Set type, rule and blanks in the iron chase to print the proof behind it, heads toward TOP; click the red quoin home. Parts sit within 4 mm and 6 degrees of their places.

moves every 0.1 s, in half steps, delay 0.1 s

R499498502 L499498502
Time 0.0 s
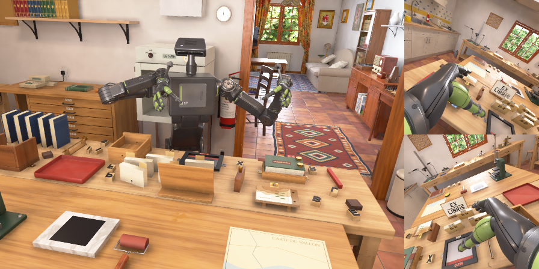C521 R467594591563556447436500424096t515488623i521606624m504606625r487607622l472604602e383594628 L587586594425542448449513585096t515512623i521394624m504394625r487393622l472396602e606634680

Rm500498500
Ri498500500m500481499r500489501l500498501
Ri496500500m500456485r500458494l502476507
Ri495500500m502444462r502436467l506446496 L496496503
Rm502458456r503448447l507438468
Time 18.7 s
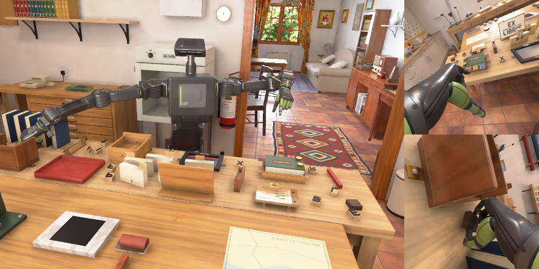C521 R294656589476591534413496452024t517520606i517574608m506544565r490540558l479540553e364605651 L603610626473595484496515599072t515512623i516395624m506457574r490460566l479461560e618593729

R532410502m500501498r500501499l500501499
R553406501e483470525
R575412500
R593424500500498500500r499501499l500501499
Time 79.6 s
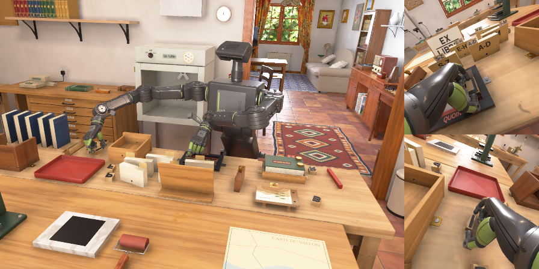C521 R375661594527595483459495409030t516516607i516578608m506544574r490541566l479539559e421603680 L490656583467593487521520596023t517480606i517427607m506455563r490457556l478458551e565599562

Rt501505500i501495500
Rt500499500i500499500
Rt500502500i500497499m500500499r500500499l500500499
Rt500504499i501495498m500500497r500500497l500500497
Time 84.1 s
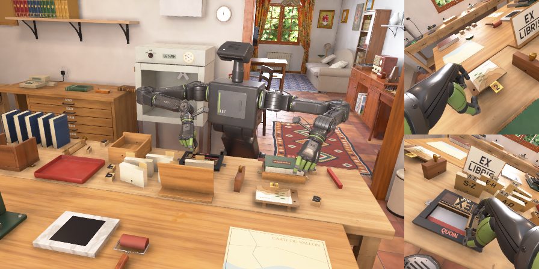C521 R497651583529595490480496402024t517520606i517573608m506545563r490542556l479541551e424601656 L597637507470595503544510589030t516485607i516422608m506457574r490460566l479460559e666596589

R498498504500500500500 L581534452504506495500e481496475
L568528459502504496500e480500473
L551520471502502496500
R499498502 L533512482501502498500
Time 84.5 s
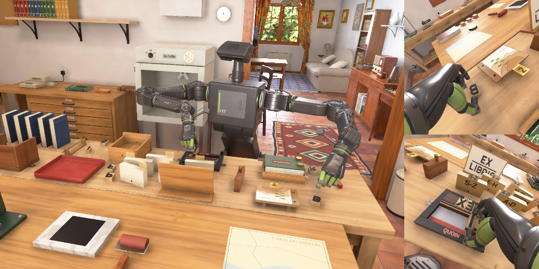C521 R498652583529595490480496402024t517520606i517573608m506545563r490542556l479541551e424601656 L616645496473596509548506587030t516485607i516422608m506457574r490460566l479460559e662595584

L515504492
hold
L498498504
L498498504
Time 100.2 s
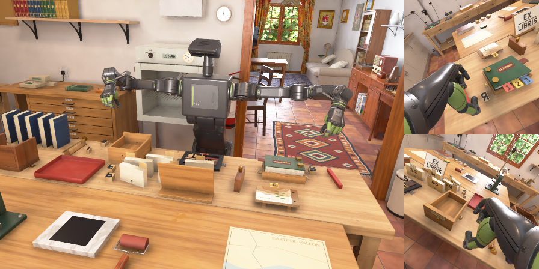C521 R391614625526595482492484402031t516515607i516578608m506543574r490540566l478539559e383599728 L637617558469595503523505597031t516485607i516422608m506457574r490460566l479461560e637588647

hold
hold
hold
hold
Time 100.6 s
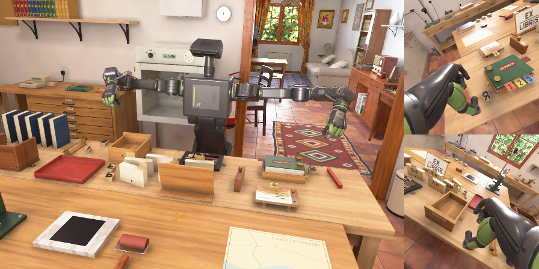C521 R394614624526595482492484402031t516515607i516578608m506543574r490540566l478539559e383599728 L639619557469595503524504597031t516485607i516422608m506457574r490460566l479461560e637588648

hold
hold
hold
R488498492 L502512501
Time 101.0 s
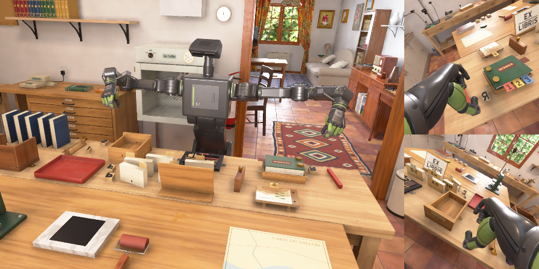C521 R393614624526595482492484402031t516515607i516578608m506543574r490540566l478539559e382599728 L638618557469595503524505597031t516485607i516422608m506457574r490460566l479461560e637588648

R473500483497500501500 L500526500
R458520471496500500500 L500540500
R445544463496500498500 L502554501
R431566454499498497500 L502570501
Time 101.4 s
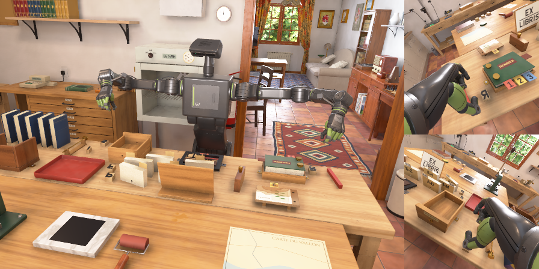C521 R386617620526595481492482402031t516515607i516578608m506543574r490540566l478539559e382598725 L639625557469595503524504597031t516485607i516422608m506457574r490460566l479461560e638590649

R425578449501496498500 L502576501
R423584448507496499500 L502570501500498500500
R423582448512494499500 L504558502
R432574452513494500500 L504544502
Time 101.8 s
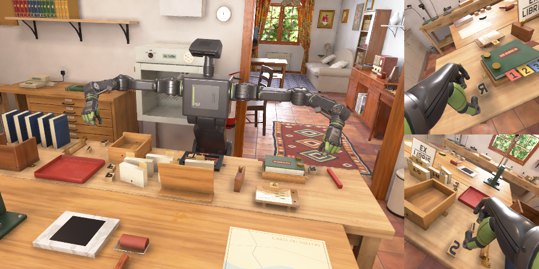C521 R370635609529595486495487401031t516515607i516578608m506543574r490540566l478539559e379596714 L639641557469595503523504597031t516485607i516422608m506457574r490460566l479461560e638594650

R446562461511494501500 L502528501
R460544472508496502500 L499512502
R475526483506498501500
R487510494 L500498504
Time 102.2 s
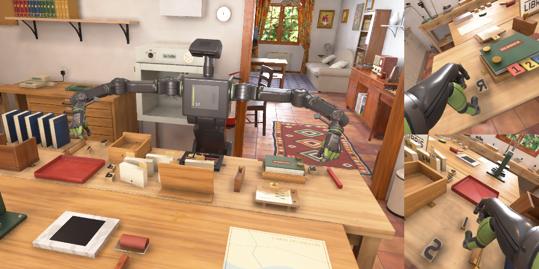C521 R359648601529595495499495400031t516515607i516578608m506543574r490540566l478539559e379597694 L639647557469595503523504597031t516485607i516422608m506457574r490460566l479461560e638595649

R496502500
hold
hold
hold
hold
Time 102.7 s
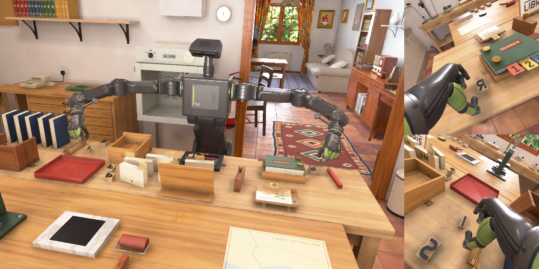C521 R358649601529596496500496400031t516515607i516578608m506543574r490540566l478539559e380598691 L639647558469595503523504597031t516485607i516422608m506457574r490460566l479461560e638595650

R499498502
hold
R499498502
hold
R499498502
hold
L497502501
L490508497
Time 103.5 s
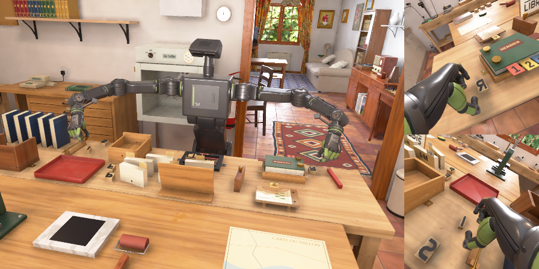C521 R357649600529596496499496400031t516515607i516578608m506543574r490540566l478539559e380598691 L639647557469595503523504597031t516485607i516422608m506457574r490460566l479461560e638595649

L483518494
L476526491
L476532491500498500500
L479536492
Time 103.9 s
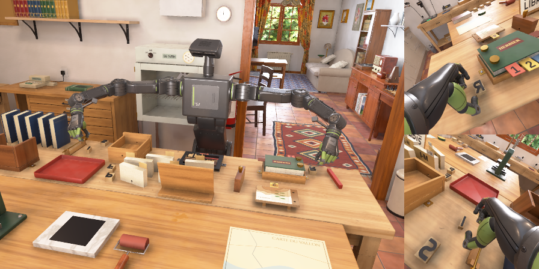C521 R357649600529596496499496400031t516515607i516578608m506543574r490540566l478539559e380598691 L636651556469595503523504597031t516485607i516422608m506457574r490460566l479461560e638596648

L487532496
L494524499
L500512500
hold
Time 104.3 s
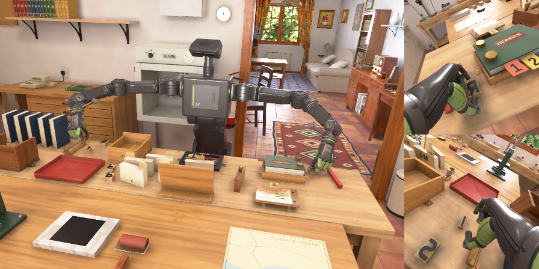C521 R357649600529596496500496400031t516515607i516578608m506543574r490540566l478539559e380598691 L632659554469595503522504597031t516485607i516422608m506457574r490460566l479461560e637597647

L499498502
Lt501496499i501505500
Lt501495499
Li501505500
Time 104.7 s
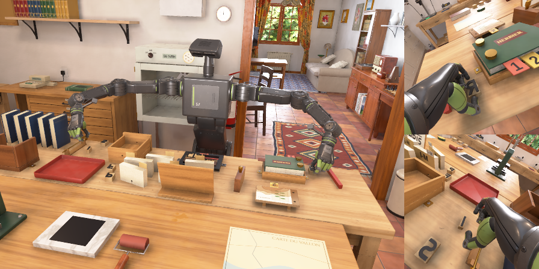C521 R357649601529596496499496400031t516515607i516578608m506543574r490540566l478539559e380598691 L632660554469595503522504597030t516484607i516422608m506457574r490460566l479461560e637597646

Lt500495500i500505500
Lt500500499i500501500
Lt500498499i500503498m500500499r500500499l500500499
Lt500495499i501505498m500500497r500500497l501500497
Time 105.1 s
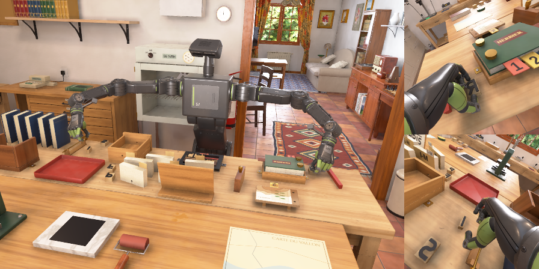C521 R357649601529596496499496400031t516515607i516578608m506543574r490540566l478539559e380598691 L632660554469595503522504597024t516481607i516427608m506457574r490460566l479461560e637597646

Lt500494499i501506498
Li501506498m500500497r500500497l501499497
Lt501494498m500500497r500500497l501499497
Lm500500497r500500497
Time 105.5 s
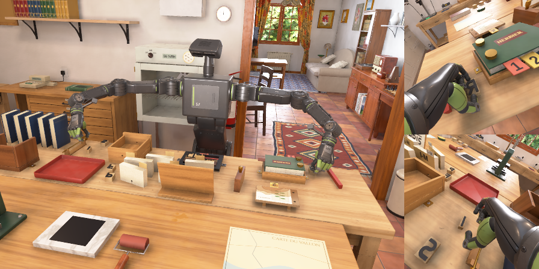C521 R357649601529596496499496400031t516515607i516578608m506543574r490540566l478539559e380598691 L632660554469595503522504597023t516480606i517428607m506457571r490460563l479461556e637597646

Lm500500497r500500497l500500498
Lt500494499m500500497r500500497l500500498
L499494502
L499482502m500500497r500499498l500499498
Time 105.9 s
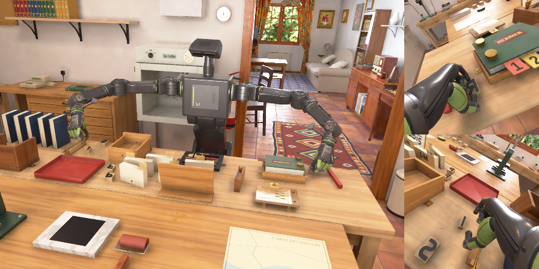C521 R357649601529596496499496400031t516515607i516578608m506543574r490540566l478539559e380598691 L632660554469595503522504597023t517480607i517427607m506457567r490460559l479460553e637597646

L501464503
L501438503497498501500
L499418502496498500500m500499498r499499499l500499499
L498398504495498502500
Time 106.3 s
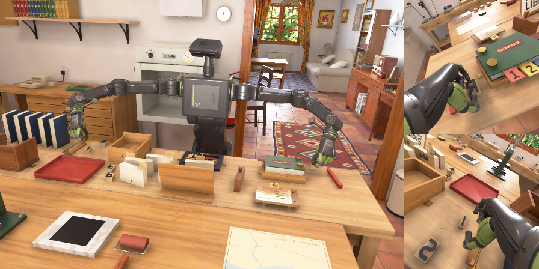C521 R357649600529596496500496400031t516515607i516578608m506543574r490540566l478539559e380598691 L632650554469595502522506598023t516480607i517427607m506457564r490459558l479459552e638596649

L498382504495498502500
L501376503495498502500t500494498m500499499r500499499
L498374504495498502500
L491376505495498502500
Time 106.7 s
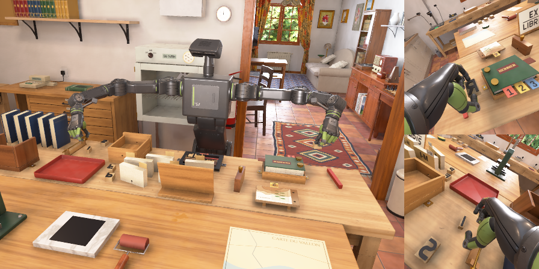C521 R357649601529596496499496400031t516515607i516578608m506543574r490540566l478539559e380598691 L632624554467594497520510598023t516480607i517427607m506455563r490458557l478458551e639594652

L477384507495498502500e495472493
L439412515495500502500i501506499r500499499e502484510
L405442523495500502500
L387474528496498500500
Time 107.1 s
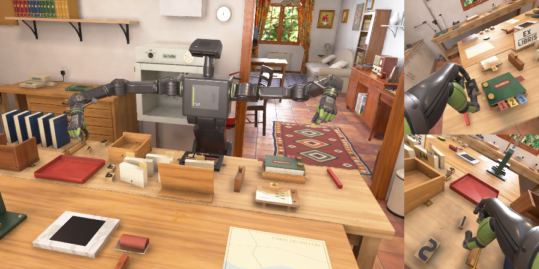C521 R357649600529596496500496400031t516515607i516578608m506543574r490540566l478539559e380598691 L623602556466594492518515597024t516480607i517427607m506455562r490458556l478458551e639589652

L381490527497498501500
L378498528496498503500
L378498528
L378498528
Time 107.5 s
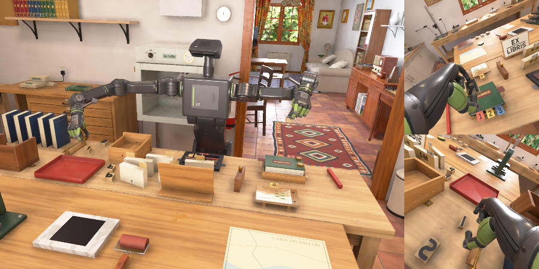C521 R357649601529596496499496400031t516515607i516578608m506543574r490540566l478539559e380598691 L596600562466593489517518597023t516480607i517427608m506455562r490457556l478458551e640592656

L376498527
L378498528e485470471
L380498529e480462464
L380496529502500501500e472454456
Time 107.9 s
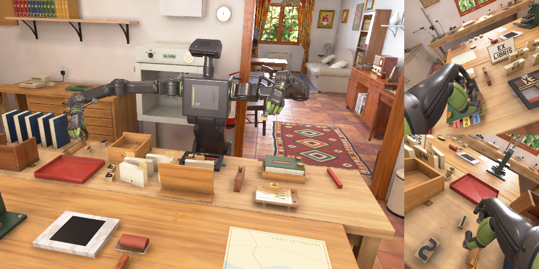C521 R357649601529596496499496400031t516515607i516578608m506543574r490540566l478539559e380598691 L568600568466593489517518597023t516480607i517427608m506455562r490457556l478458551e639588651

L381498527
L379498526502500501500
L379498526504500500500
L381498527506500501500e432438439
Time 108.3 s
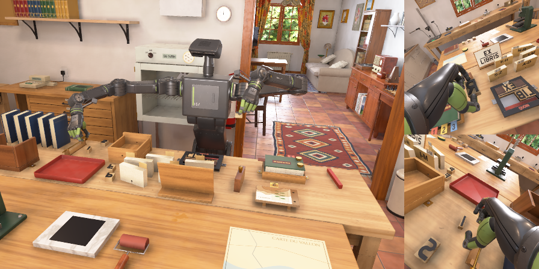C521 R357649601529596496499496400031t516515607i516578608m506543574r490540566l478539559e380598691 L541600574466594491517516597023t516480607i517427608m506455562r490457556l478458551e631578640

L382502528
L390524525504502500500
L410554521507502499500
L446588512506502501500
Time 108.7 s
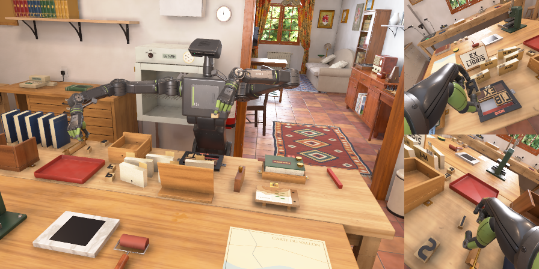C521 R357649601529595496499495400031t516515607i516578608m506543574r490540566l478539559e380598691 L515604580467594495519511598023t516480607i517427608m506455562r490457556l478458551e614566626

L480612504506502501500e480534468
L500620500506502501500e490544475
L504618502507502499500e492550474
L503604504505502498500e493550477
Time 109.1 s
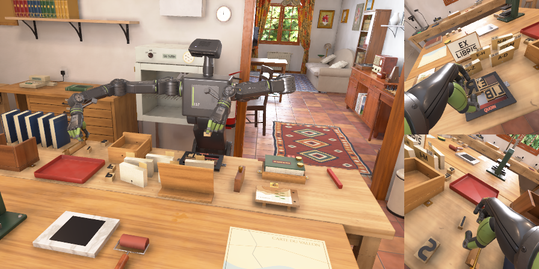C521 R357649600529596496500496400031t516515607i516578608m506543574r490540566l478539559e380598691 L510629581467594501520506598023t516480607i517427608m506455562r490457556l478458551e608572618

L502584501504502500500e491540482
L504562502
L504540502502500501500
L504520500
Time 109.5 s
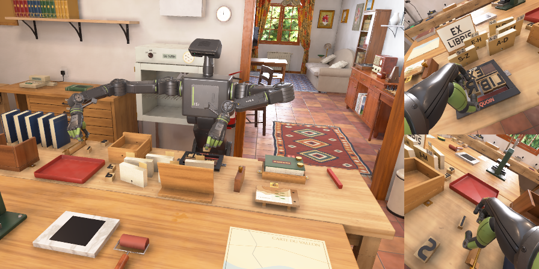C521 R357649601529595496499496400031t516515607i516578608m506543574r490540566l478539559e380598691 L510646581468595505521502598023t516480607i517427608m506455562r490457556l478458551e606581614

hold
L502496501
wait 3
L504498502
L506498501
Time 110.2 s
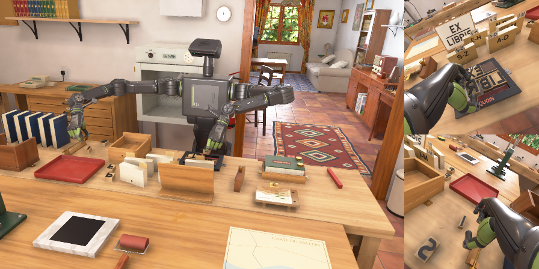C521 R357649601529595496499496400031t516515607i516578608m506543574r490540566l478539559e380598691 L510648581468594505521502598023t516480607i517427608m506455562r490457556l478458551e606583614

hold
hold
hold
R507504499 L500514500494500504500
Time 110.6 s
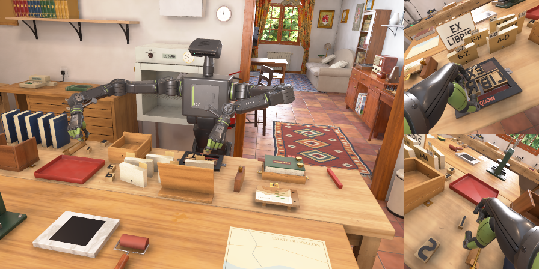C521 R357649601529595496499496400031t516515607i516578608m506543574r490540566l478539559e380598691 L511648581468594505521502598023t516480607i517427608m506455562r490457556l478458551e606583614

R512512494500498500500 L498530499488498507500
R519522489 L499532502486498507500
R521530488500496500500 L499524502482500505500
R518534491 L500516500482500505500
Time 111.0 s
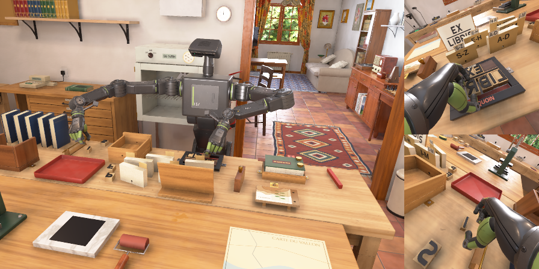C521 R360653599530595496501496400031t516515607i516578608m506543574r490540566l478539559e380599690 L510654580464593496520512597023t516480607i517427608m506455562r490457556l478458551e607589613

R512532493500498500500e502506486 L498508499485500504500
R508526497 L495502497
R504516500 L494502495e490498493
R502508501 L496500494e494494495
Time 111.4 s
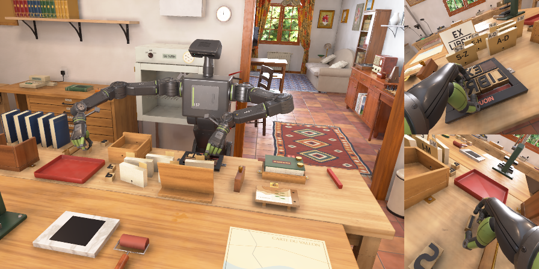C521 R362660597530595497503496400031t516515607i516578608m506543574r490540566l478539559e380601687 L509656579462592488520520596023t516480607i517427608m506455562r490457556l478458551e607594613

Le495500497
L503500499
Lt502494498
hold
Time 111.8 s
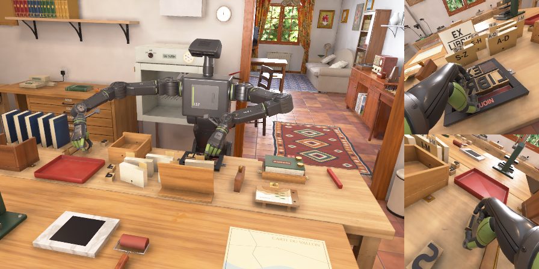C521 R362661597530595497503496400031t516515607i516578608m506543574r490540566l478539559e381601687 L508656579462592489520520596023t516480607i517427608m506455562r490457556l478458551e606594612

Rt500504499i500495500
Rt500505499
Ri500495500
Rt501504500i501495500
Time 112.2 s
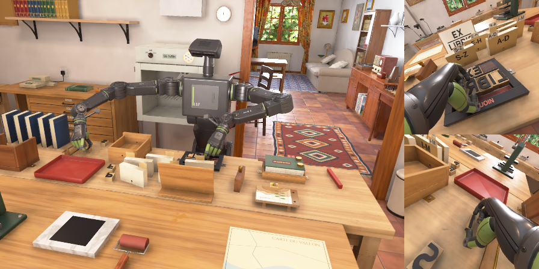C521 R362661597530595497503496400025t516519606i516574608m506543574r490540566l478539559e381601687 L508656578462592489520520596024t517480606i517427608m506455562r490457556l478458551e606594612

Rt500501500i500498499
Rt500503499i501497498m500500498r500500498l501500499
Rt500505499i501495498m500500497r500500497l501500497
Rm500500497
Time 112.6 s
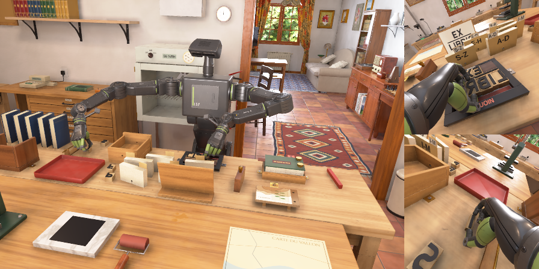C521 R362661597530595497503496400024t516520606i517573607m506543573r490540565l479540559e381601687 L508656578462592489520520596024t517480606i517427608m506455562r490457556l478458551e606594612

Rt501506499i501494499m500500497r500500497
Rm500500497r500500497l501500498
Rt501507498i501493498m500500497l501500498
Rt500507498m500500497r500500497l500500498
Rm500500497l500500498
hold
